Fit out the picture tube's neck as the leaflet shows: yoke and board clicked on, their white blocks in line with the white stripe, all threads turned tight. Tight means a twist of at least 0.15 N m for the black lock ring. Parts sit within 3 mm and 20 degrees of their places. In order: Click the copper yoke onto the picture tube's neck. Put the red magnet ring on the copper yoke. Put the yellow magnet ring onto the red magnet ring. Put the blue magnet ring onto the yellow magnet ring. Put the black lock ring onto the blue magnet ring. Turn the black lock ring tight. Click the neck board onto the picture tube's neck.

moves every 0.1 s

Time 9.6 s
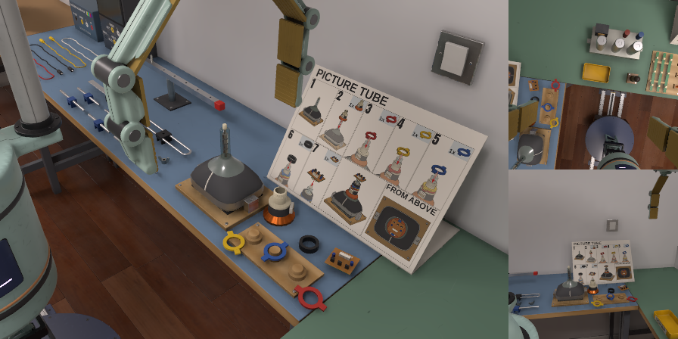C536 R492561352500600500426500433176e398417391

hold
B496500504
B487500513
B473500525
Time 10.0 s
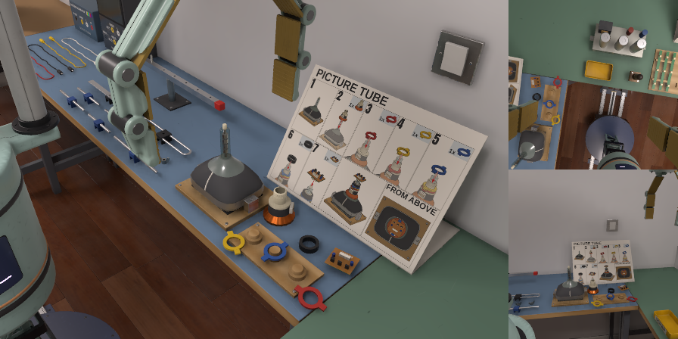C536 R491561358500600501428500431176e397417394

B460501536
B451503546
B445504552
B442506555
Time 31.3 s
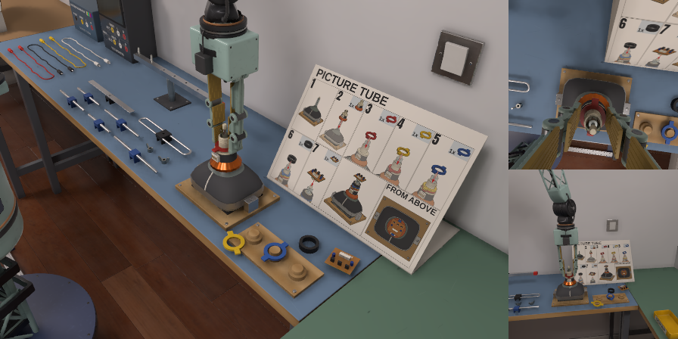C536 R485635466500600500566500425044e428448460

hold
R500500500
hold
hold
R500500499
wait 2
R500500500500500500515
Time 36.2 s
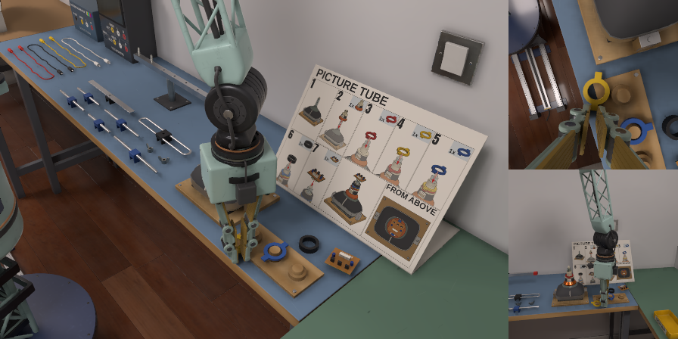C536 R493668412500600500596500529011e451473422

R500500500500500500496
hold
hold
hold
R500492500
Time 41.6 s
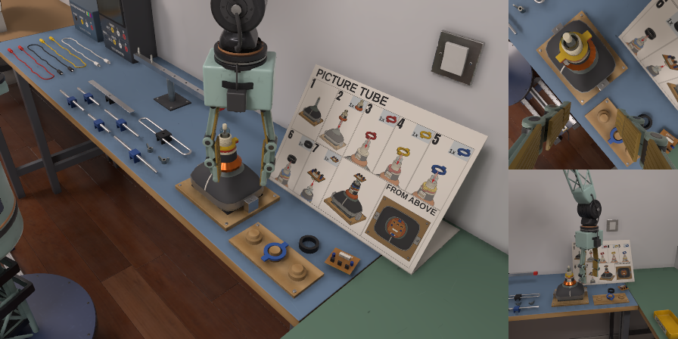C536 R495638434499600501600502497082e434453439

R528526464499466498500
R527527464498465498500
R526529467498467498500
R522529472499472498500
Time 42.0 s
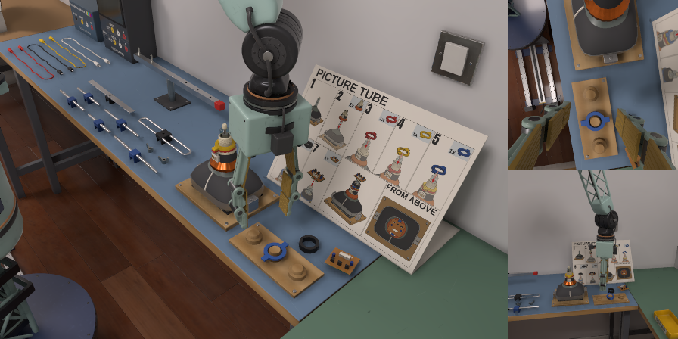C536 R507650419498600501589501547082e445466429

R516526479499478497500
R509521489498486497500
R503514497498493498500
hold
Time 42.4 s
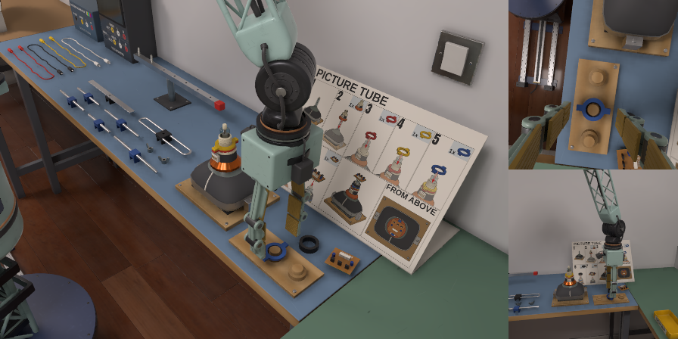C536 R512659413499600501575500566082e452474424

hold
hold
hold
R500507501
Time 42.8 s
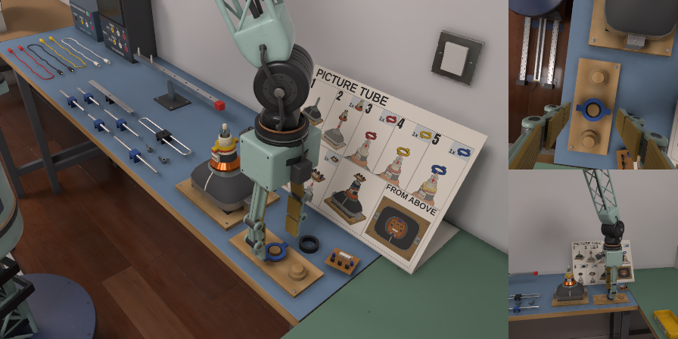C536 R511659413500600500575500566082e452473425

R499513501
R500515501
R500511500
R500506500
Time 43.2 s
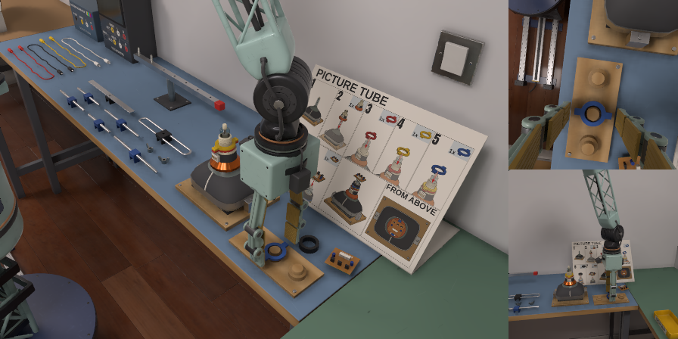C536 R511665414500600500575500566082e454477424

hold
hold
R500500500500500500481
hold
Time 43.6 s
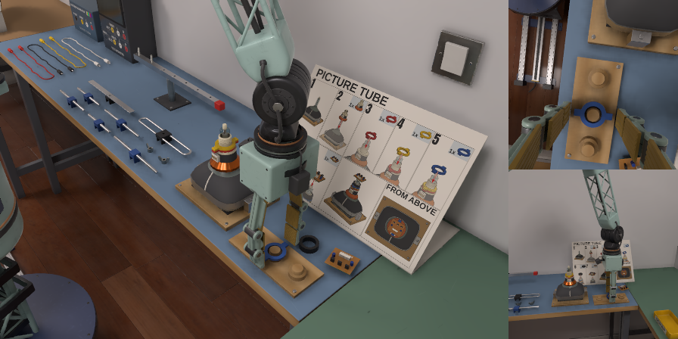C536 R511665414500600500575500566082e455478424

hold
hold
hold
hold
R500500500500500500494
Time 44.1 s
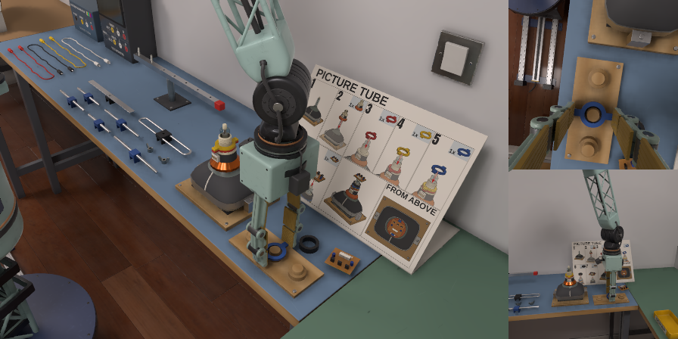C536 R511665414500600500575500566067e455478424

hold
hold
R500492500
R499484502
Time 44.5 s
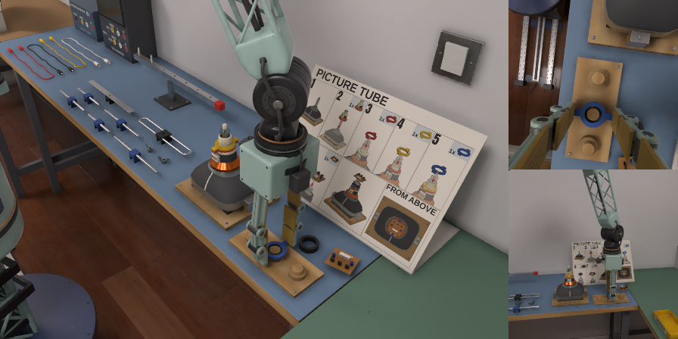C536 R511663414500600500575500566066e454477425

R495475509
R491470518
R485463529
R482459536
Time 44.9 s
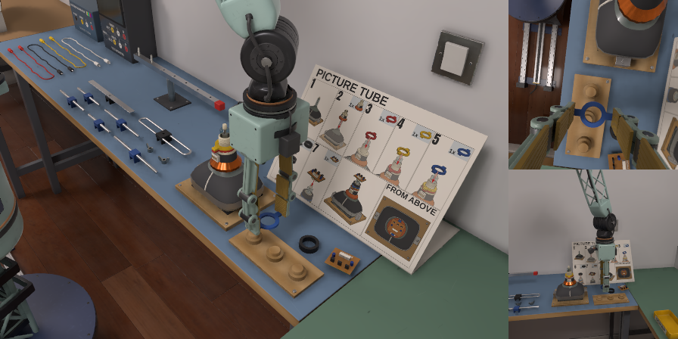C536 R506649423502600499575499566066e446465431

R480458538
R479459538
R480459539
R480459539
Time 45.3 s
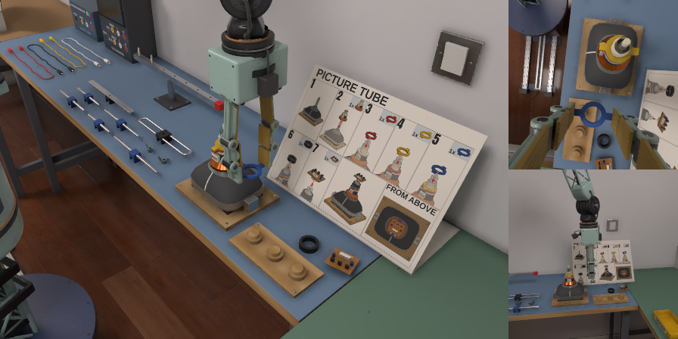C536 R497630440502600499575500566066e431450443

R479460540
R479464541
R478474542
R479486540
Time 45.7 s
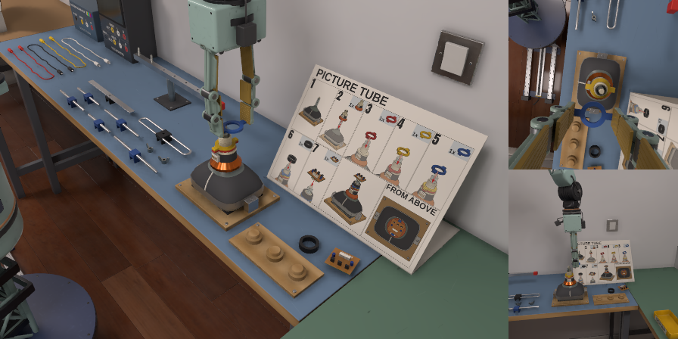C536 R488617458502600498575500566066e416439453

R485498530
R491505518
R497506507
hold
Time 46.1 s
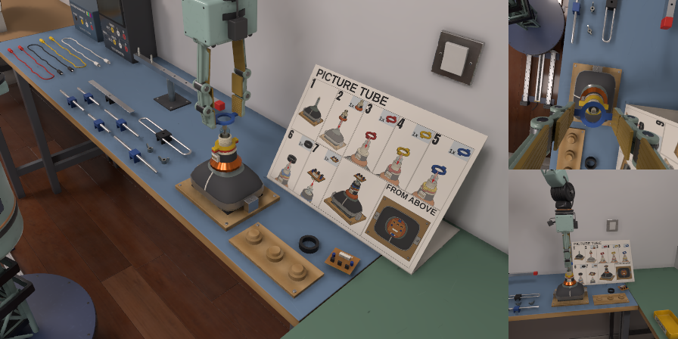C536 R484618465500600499575500566066e414438458

hold
R501507500
R501515501
R500521500
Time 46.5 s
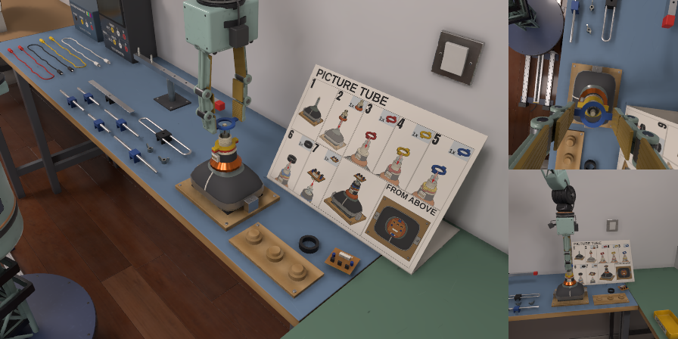C536 R484622465500600500575500566066e417440458

R499522500
R500520500
R500517500500500499500
R500514500
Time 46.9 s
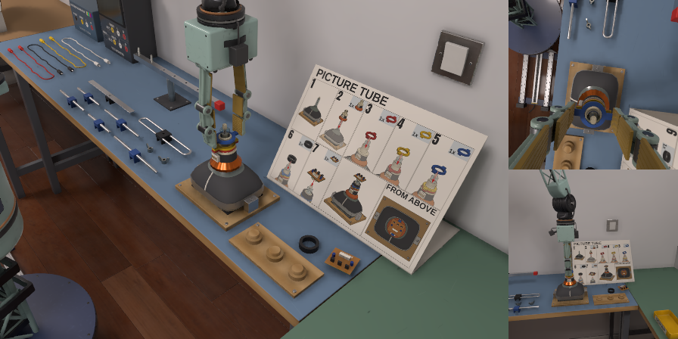C536 R484631465500600500575500566066e423444459

R500511500
R500506500
hold
hold
hold
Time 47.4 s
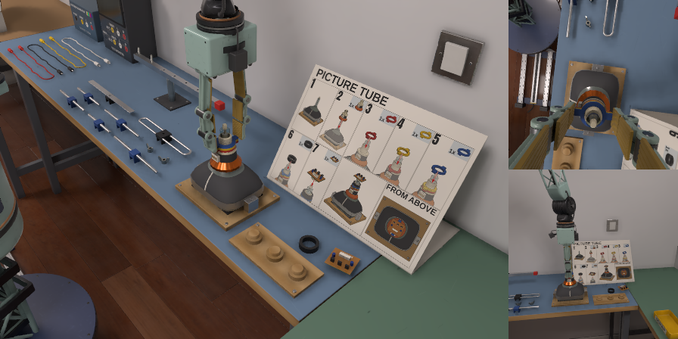C536 R484633465500600500575500566066e425446459

R500500500500500500515
hold
hold
hold
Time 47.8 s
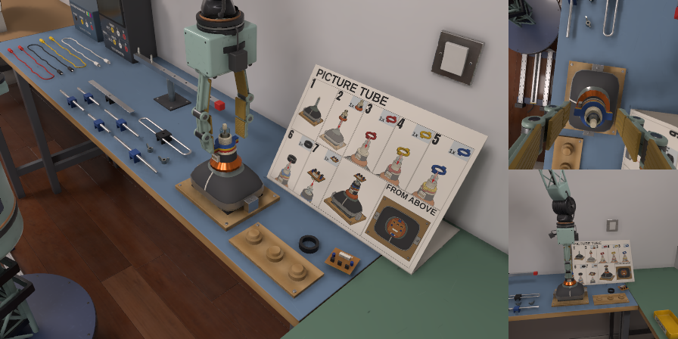C536 R484633465501600500575500566082e425446459

hold
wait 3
R500492500500501500500
R502484498500503500500
R510484490500509500500
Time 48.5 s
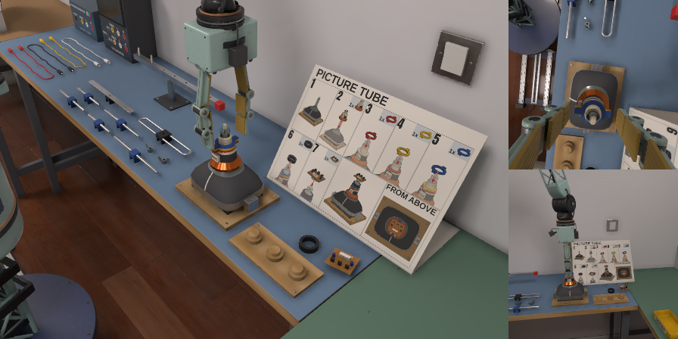C536 R484629464501600500576500565082e423444458

R522492480500515500474
R532505469500520501500
R539517463500523500500
R541527461500524500500
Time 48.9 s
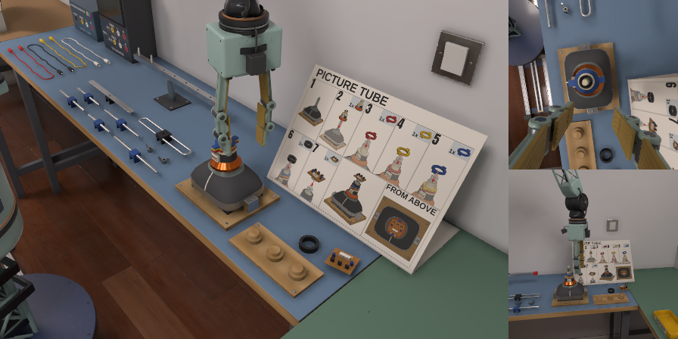C536 R497630452500600500591500540063e430449451

R539530462500524499500
R538531463499524498500
R539532464498524498500
R538533465498523498500
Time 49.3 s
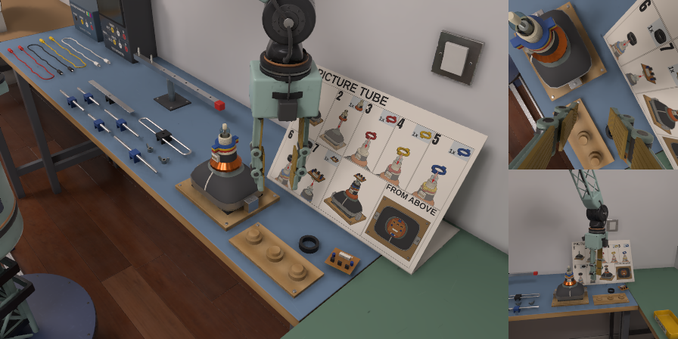C536 R515644436498600501600502505056e446464440

R535532466499522498500
R530531471499520497500
R524531476498517497500
R515527486498511498500
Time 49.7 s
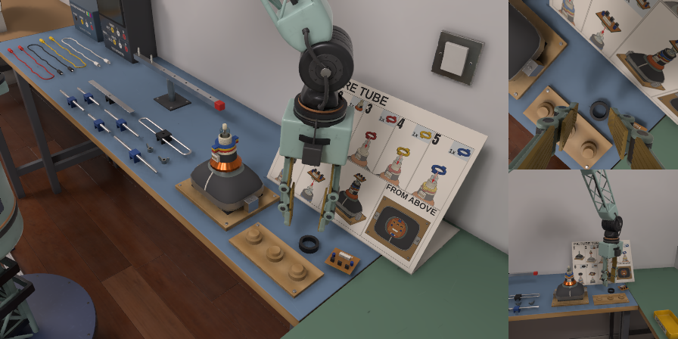C536 R528657424498600501597502474056e457480432

R507520494499506498500
R502510498
R500503500499501498500
hold
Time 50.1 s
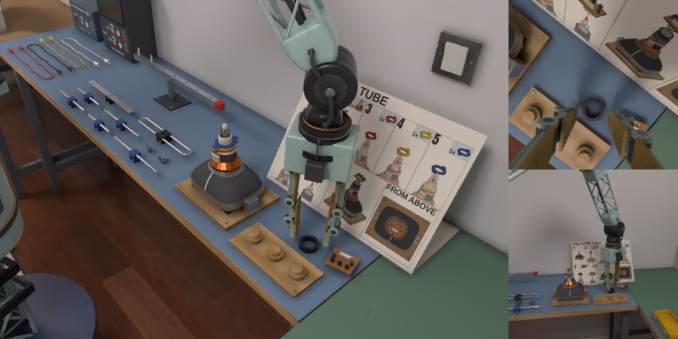C536 R530663422499600501595501468056e460484431

hold
R500506501
R500513501
R501515501
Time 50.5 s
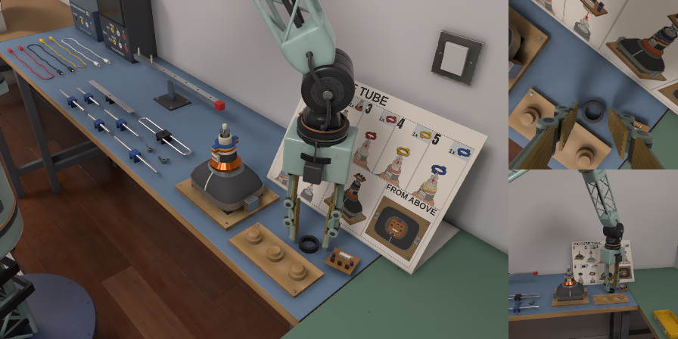C536 R530665422500600500595500468056e461485431

R500512500
R499507500
hold
hold
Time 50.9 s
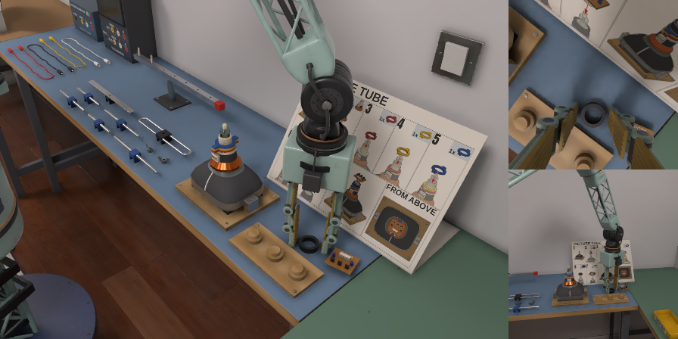C536 R530669422500600500595500468056e463488431

R501499500499500499475
hold
R500500501500500500500
hold
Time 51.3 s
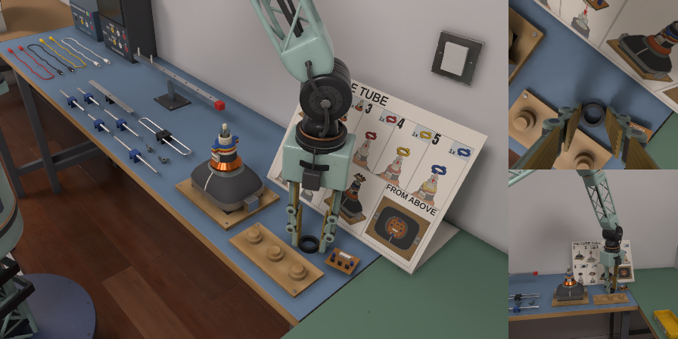C536 R530669422501600500595499468041e462487431

hold
hold
hold
hold
R499490500500497500500
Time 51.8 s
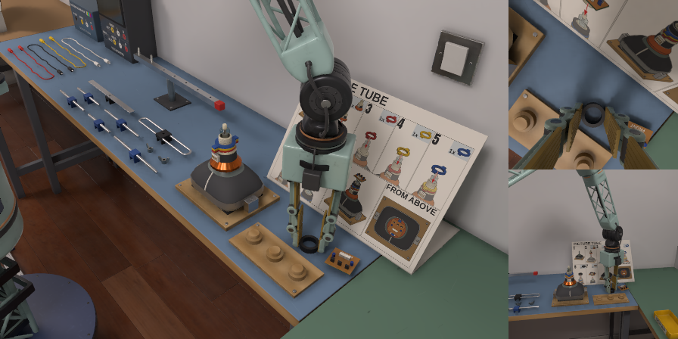C536 R530669422501600500595499468040e462487431

R498477501500491500500
R490462509500480501500
R481454518500469501500
R473453526500464501500
